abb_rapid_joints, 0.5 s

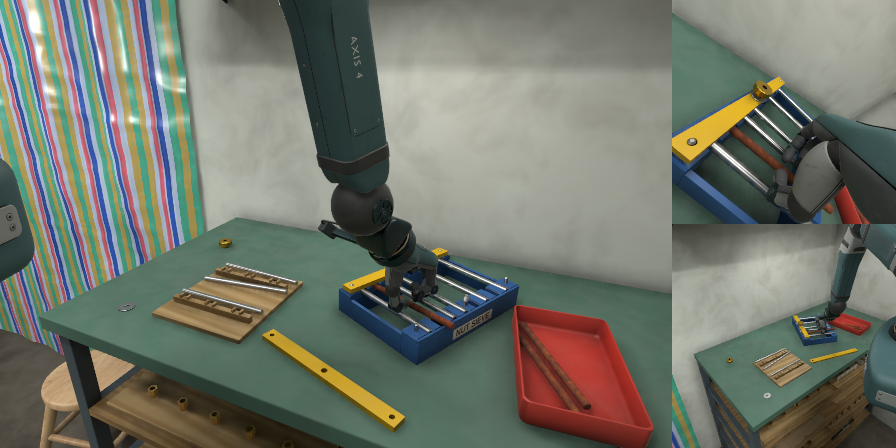R joints 47 62 104 -26 1, 460 -400 37, 4 -3 -100, 68 -73 5, 4, tips 18 33 106, 18 61 107, 6 44 75. Torso joints 765. Base. Camera -112 -331 393, 93 8 -36, 9 -100 0
MoveAbsJ [46.6,62.4,103.6,-26.0,0.9], vmax, fine, tool0;
g_MoveTo 4.1;
Set_thumb [17.7,33.3,106.5];
Set_index [18.3,61.3,107.5];
Set_middle [6.2,43.6,74.5];
Set_torso [765.4];
Set_base [0.0,0.0,0.0];

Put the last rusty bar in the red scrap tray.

MoveAbsJ [46.5,62.7,103.4,-26.1,0.9], vmax, fine, tool0;
g_MoveTo 0.0;
Set_thumb [17.5,33.1,106.3];
Set_index [18.3,56.3,107.5];
Set_middle [6.0,44.3,74.1];
Set_base [-0.2,0.0,0.0];
